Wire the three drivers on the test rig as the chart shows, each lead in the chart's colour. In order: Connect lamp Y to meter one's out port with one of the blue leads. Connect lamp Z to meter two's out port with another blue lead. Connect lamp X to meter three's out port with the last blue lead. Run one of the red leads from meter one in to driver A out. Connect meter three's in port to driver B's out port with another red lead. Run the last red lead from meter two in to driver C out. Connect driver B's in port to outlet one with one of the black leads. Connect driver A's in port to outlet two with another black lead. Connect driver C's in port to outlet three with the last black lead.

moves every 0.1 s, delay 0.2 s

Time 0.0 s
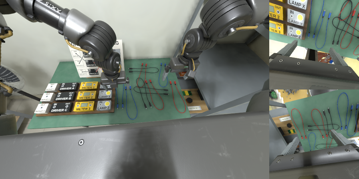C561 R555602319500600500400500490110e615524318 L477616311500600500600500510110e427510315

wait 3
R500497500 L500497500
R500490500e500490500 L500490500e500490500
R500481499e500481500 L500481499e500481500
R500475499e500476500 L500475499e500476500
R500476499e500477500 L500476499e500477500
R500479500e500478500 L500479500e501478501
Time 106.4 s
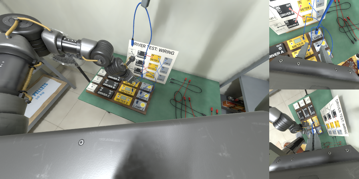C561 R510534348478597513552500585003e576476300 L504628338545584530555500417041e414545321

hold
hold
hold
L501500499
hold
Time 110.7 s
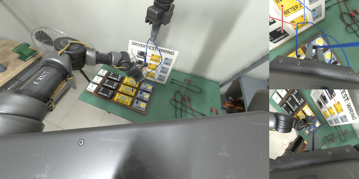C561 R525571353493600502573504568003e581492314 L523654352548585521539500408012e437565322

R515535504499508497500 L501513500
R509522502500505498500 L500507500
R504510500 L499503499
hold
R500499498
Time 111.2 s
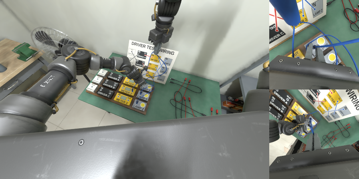C561 R533591356499600500583501556003e583503321 L524662352548585520538500408012e439571320

hold
hold
hold
hold
R500500500
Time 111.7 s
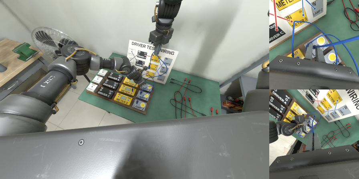C561 R533591356500600500583500556003e583504322 L524662352548585520538500408012e439571321

L499499500
hold
L500499499
hold
hold
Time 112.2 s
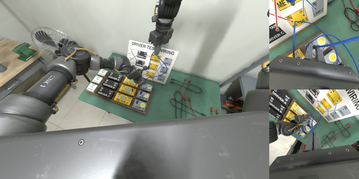C561 R533591356500600500583500556003e583504322 L523662352548585520538500408012e439571321

hold
R500500499
L500500499
L500503498
L501507497
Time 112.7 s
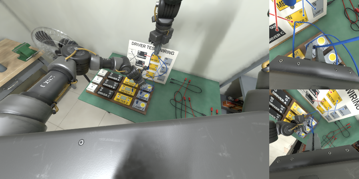C561 R533591356500600500583500556003e583504322 L524662352548585520538500408012e439571321

L501510497
L501510497
L501508498
L500506499e502503499
L500506499e504500500
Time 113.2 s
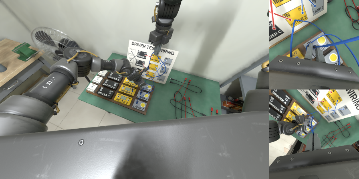C561 R533591356500600500583500556003e583504322 L524665352548586520538500408012e439574320

L500506499e502503499
L501507499e502505498
L501509498
L501511498
L501513498
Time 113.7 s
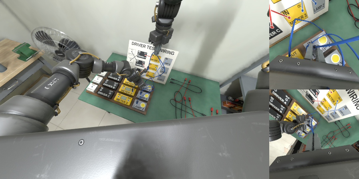C561 R533591356500600500583500556003e583504322 L524668352548585521538501408012e441575320

L501514498
L501513498
L501513498
hold
hold
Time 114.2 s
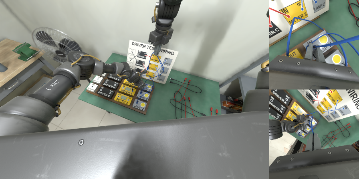C561 R533591357500600500583500556003e583504323 L524670353549585521539501408012e441577320

L501507498
L501502498
L501500498
L501499498
hold
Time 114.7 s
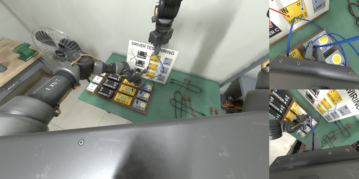C561 R533592356500600500583500556003e583504322 L523670352548585521539501408012e440577319

hold
hold
hold
hold
L500499498500500500510
L500499498500500500508
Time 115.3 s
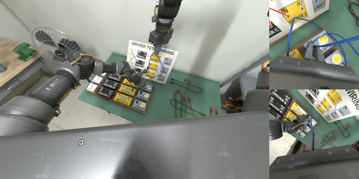C561 R533591356500600500583500556003e583504322 L524670352548585521538501408012e441577319

hold
hold
L500500499500500500510
hold
hold
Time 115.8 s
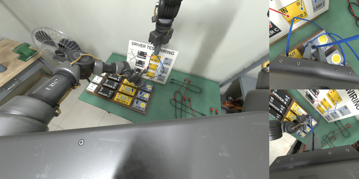C561 R533592356500600500583500556003e583504322 L524670351548585520538501408020e441577319

hold
L500498499500500500508
L499494498
L496486498
L492476496
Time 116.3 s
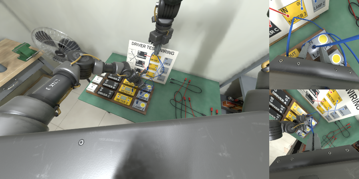C561 R533592356500600500583500556003e583504322 L524670351548585520538500408038e441577319

L489467496e484473507
L488461496500501500500e480468506
L489457501500502500503e482466505
L492452509500503499500e485466504
L496452516500504499500e492464503
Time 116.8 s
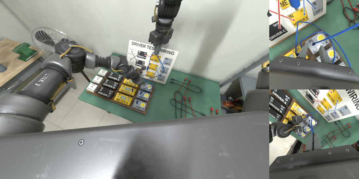C561 R533591356500600500583500556003e583504322 L520657350548585520538501408038e434567322

L499451520500504498500
L501458519500504499500
L501470514
L501483507500502499500
L500492502
